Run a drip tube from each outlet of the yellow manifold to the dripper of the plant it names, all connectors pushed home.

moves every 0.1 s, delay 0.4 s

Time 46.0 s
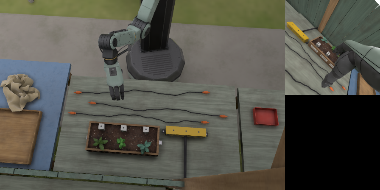C570 R472789368500600500514500401115t519487648i527625649m505626650r484626645e499784455

hold
Rm500498500
Ri497500500m500477498r500488501
Ri495500500m501448482r500451492
Ri493500499m502435455r502430465
Rm502452449r503439438
Rm502479463r504471444
Rm501495485
Rm501498492
Rm500500495
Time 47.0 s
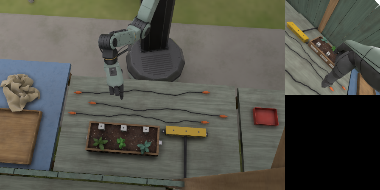C570 R472789368500600500514500401084t519487647i521622650m507557610r485555612e499784455

Rm500500496r500500499 B501500497
B505500490
B510500480
R499501499 B514500470
B518499461
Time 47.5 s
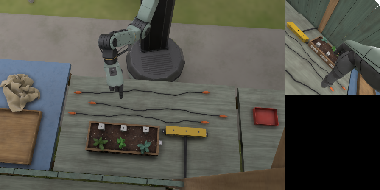C570 R471789368500600500514500401081t520487647i520621650m508552590r487548580e499784455

B521499454
R499500501 B525499449
B527499443
R499500500 B529498438
B530498436
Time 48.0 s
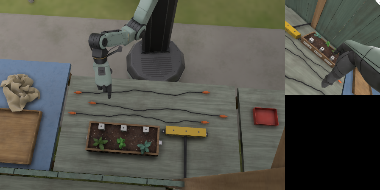C570 R452789369500600500502500400081t520487647i520621650m508552590r487548580e490784452

B530498437
B530498438
B529498440
B527498445
B524499451
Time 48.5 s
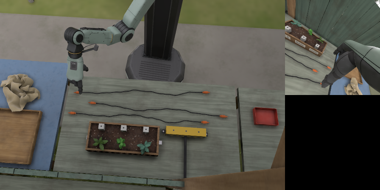C570 R416789377500600500479500402081t520487647i520621650m508552590r487548580e472784449

B520499458
R501499500 B517499464
B513499472
B508499482
R502500498 B503500492
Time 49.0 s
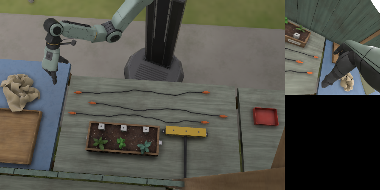C570 R386790390500600500459500409081t520487647i520621650m508552590r487548580e456784449

hold
hold
hold
hold
hold
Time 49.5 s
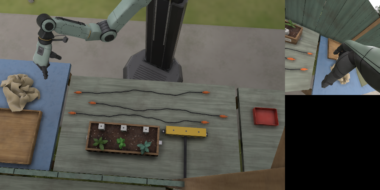C570 R379790395500600500454500411081t520487647i520621650m508552590r487548580e452784450

R500504500e500504500
R501511500e500511500
R501519500e501518500
R500523500e501521500
R499522500e500521500
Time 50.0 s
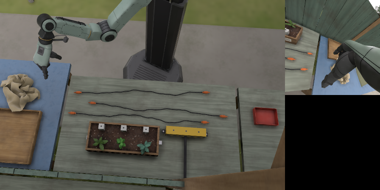C570 R379790395500600500454500411081t520487647i520621650m508552590r487548580e452785450

R500517500e498519499
R500509500e498512499
hold
hold
hold
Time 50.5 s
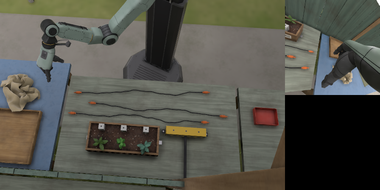C570 R379801395500600500454500411081t520487647i520621650m508552590r487548580e452796450

hold
R502500500i500501500
R511502498t500503501i500497500
R522504496t500507501i500494500
R534505494500499499500t500510501i500491500
R544507492t500511500i500490500
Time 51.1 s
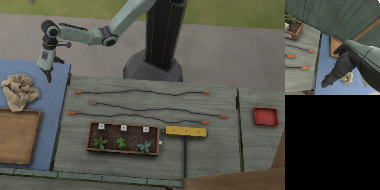C570 R379802395500600500454500411081t520487647i520621650m508552590r487548580e452797450

R552509490499498498500t500510500i500490500
R559511489499497497500t500510500i500489498
R562511489499497497500t500510500i500489492
R563511489499498497500t500510496i501489487
R563511489500497496500t500511488i501491483
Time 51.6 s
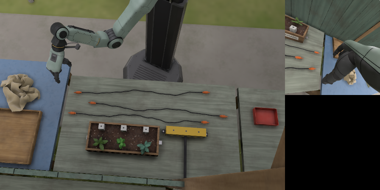C570 R396805392501600500455500411063t520499649i520609650m508552590r487548580e464806450

R564511489500497496500t501511484i502491488
R563511489499497496500t502508485i502491494
R563511489499497496500t502507490i502490498
R564511488499497496500t501508495i501495499
R563512488499497497500t500510498i500495500
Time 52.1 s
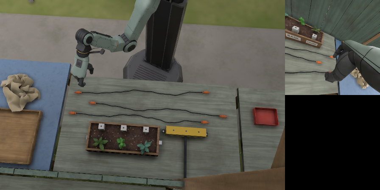C570 R430810386505600498459500409036t520516642i521591634m508552590r487548580e485817451

R562512489499497497500
R563511489499497496500t500504500
R563511488498497496500
R562512488498497497500t500501500i500499500
R562512489499497497500t500502500
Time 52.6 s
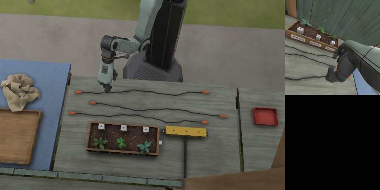C570 R465817380510599497464501407018t522529629i523580630m508552590r487548580e504823458

R561511489499497496500t501503499i501495498m500500499r500500499
R559511489498497496500t500501500i500499500m500500499r499500500
R559511489498497497500t500501500i500501500m500501500
R560512489499497497500m500500501
R560512488499498496500
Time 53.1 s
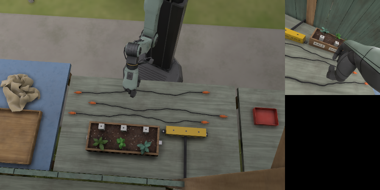C570 R500823374515599496469501405013t522533629i523578631m508552590r487548580e515826467

R560512488498498496500r501500500
R562512488498497497500
R562513487499497497500
R562513487499497496500
R563514487499497496500
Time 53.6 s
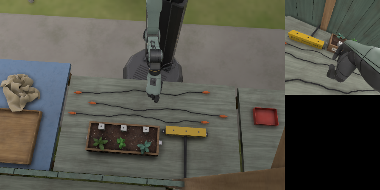C570 R533829368520598495473500404011t522535629i523578630m508552590r486548580e519826469

R563514487498497496500
R562514487498497497500
R562514487499497497500
R562515486499497496500
R562516486498497496500
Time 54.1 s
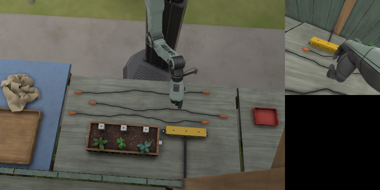C570 R568836361525597494479500402012t522535629i523578630m508552590r487548580e525825462

R560517486498497497500
R558518486499498497500
R551518487499499497500
R542518488499499498500
R530517490
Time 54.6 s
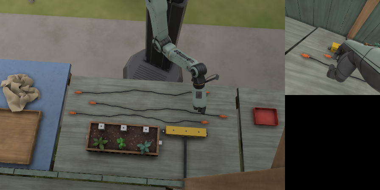C570 R602845354530595493484498401012t522535629i523578630m508552590r487548580e537821452

R518516492
R508511494499500499500
hold
hold
hold
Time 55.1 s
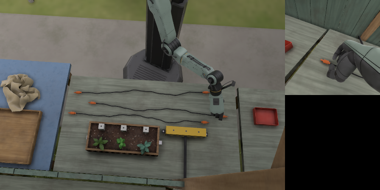C570 R625855349533594494486498401012t522535629i523578630m508552590r487548580e548816445

R500500500
hold
hold
R502506493500499500500
R505513488
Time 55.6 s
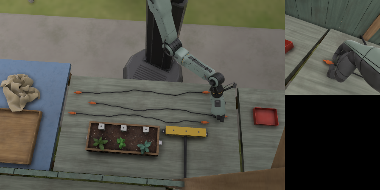C570 R626857348533594493486497401012t522535629i523578630m508552590r487548580e548816445

R504515491
R502514497
R500513500
R499510501
R499507501
R500507500500500500500
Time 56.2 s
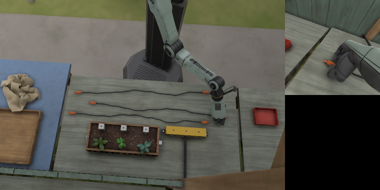C570 R628863344533594493487498401012t522535629i523578630m508552590r487548580e550815442

Rt499499502
Rt499499502
hold
Rt499498503
R499506500t499500502i500499500
R499504501t499504501i500495500
R500502501
Ri500495500
Ri500495500
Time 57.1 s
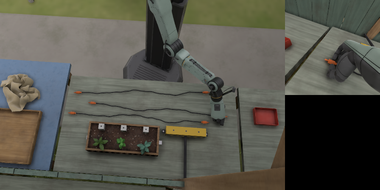C570 R628864344534594493487497401011t523535628i523578630m508552590r487548580e550815442

R499502500i501495500
Rt500502501i501495500
Rt500500499i501498499m500500499
Rt500507497i501493496m500500497r500500497
Rt501512493i502488492m500499496r500500496
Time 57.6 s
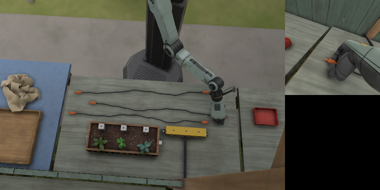C570 R628864345534594493487497401004t523539628i524571631m508552590r487548580e550815442

Rt501514494i502487493m500500496
Rt502515494i503486493m500500496r500500496
Rm500500496
R499499500m500500496r500500497
R498490499499499502500m500500496r500500497
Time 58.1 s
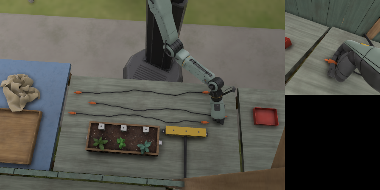C570 R628864345534594493487497401001t523540627i525569629m508552586r487548576e550815442

R496480499498497506500t501513494i499488493m500500496r500501497
R490473498496495511500t501508497i498492496m500500496r500501497
R484471497495494515500t502506498i499494497m500500497r500501497
R477471495494492519500m500501497
R470472493492491522500t502509496i501492496r499501498
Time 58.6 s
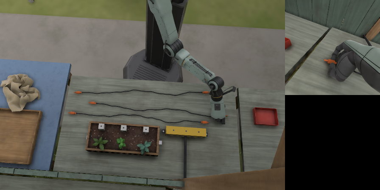C570 R627860344530595492489495401000t522541628i527568630m508552580r487549571e550815442

R465474491492490523500t502511495i502490495m500502499r499502499
R462478491492490524500t502512494i502489494
R461481491492491524500t502514493i502488493
R461483491491491524500t502515493i502486492
R460484491491490524500
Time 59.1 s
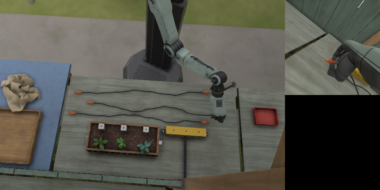C570 R611845341497598481509482402002t523540628i524569630m508553576r486551568e549815442

R459487491492490524500
R459488490492491524500
R459490489491491524500t502513494i502488493
R460491489491490523500t502511495i501489494r500500499
R459493489492490523500t502512495i501488494
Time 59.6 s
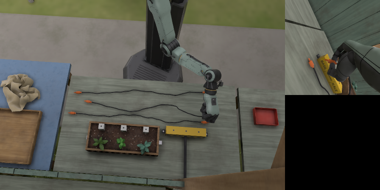C570 R588835335460584462537477410002t523541628i525569630m508554576r486552568e543818446

R459494487492491523500t502514494i501487493
R461496486492491522500t503514493i503486492
R466498487492492520500
R472501487494493516500
R477504487496495511500
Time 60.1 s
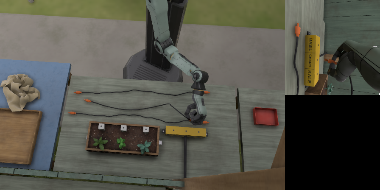C570 R564829327438553442561486422002t523541628i524569630m508554576r486552567e534822453

R483504489497498506500t501510495i500490494
R491503494t501506498i500494497m500500499
R497501498i500494497
R500500500500499500500
hold
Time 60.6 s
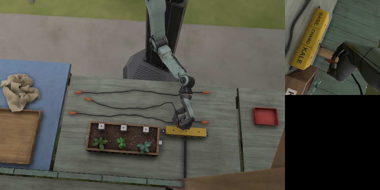C570 R549828320434530431572496430002t524541628i525569630m508554576r486552567e528824456

R500500500500500500500
hold
hold
hold
R499507499501500500500
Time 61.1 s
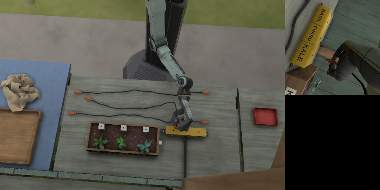C570 R548829319435529430572496431003t524540628i524569631m508554575r486552567e528824456

R497515498502500500500
R497520498502500499500
R498520499502500499500
R499516500
R500511500501500500500
R500508500
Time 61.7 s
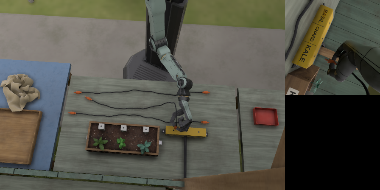C570 R548833318434530431572497430003t524540628i524569631m508554575r486552567e527824456

R500506500
R500505500
R500504500
R500504500
R500504500
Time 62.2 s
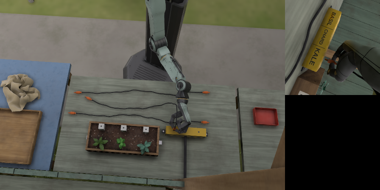C570 R547840318435532432572498430003t524540628i524569631m508554575r486552567e527824456

R499504500t501508496i502492496m500500501
R499504500t501509496i502491495r500500501
Rt501511495i502489494
Rt502512494i502488493
Rt503514494i503486493
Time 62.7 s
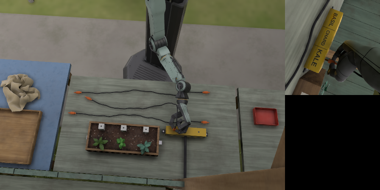C570 R548841318435532431572498431002t523540628i524569631m508554575r486552567e527824456

Rt503514493i503486492
R499502500
R499495500
R499490500
R499491500t501510496i500489495r500500499
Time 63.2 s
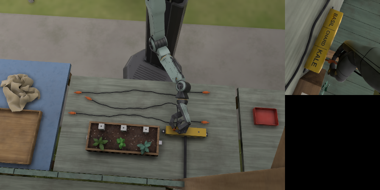C570 R548842318435532431572497431002t523541627i526569630m508554576r486552568e527824456

Rt501506498i500493497m500500499
Rt501505498i500494497
hold
hold
hold
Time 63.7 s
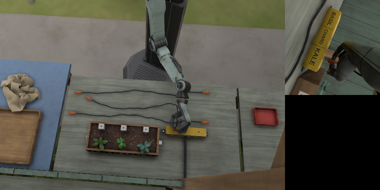C570 R547839318435532432572498430002t523541628i524569631m508554576r486552567e527824456

hold
hold
R500500501502500499500
R501501501505500497500
R501501501505500497500
R500502501504500498500
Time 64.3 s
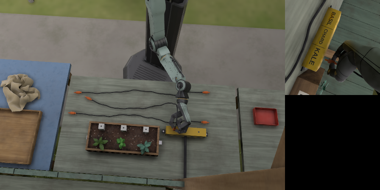C570 R547839318435532432572498430003t523540628i524569631m508554575r486552567e527824456

R500503501503500498500
R500502500501500499500
R500503500
R500504500
R500505500
